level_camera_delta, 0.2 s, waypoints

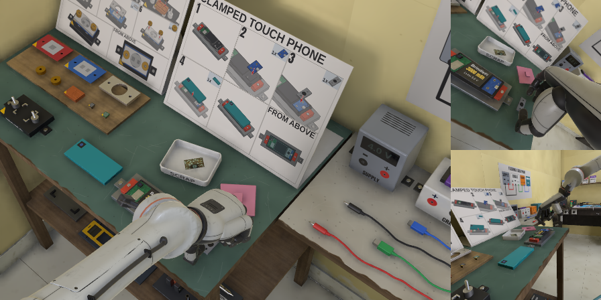R -29 1030 576, 0 100 0, 63 1 78, 25, tips 24 34 154, 23 99 156, 9 62 105, -14 57 94, -30 56 84. Camera 1050, 0 78 62, 100 0 0

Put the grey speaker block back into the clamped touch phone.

R499515500500500500500t500500500i500500500m500500500r500501500l500500500
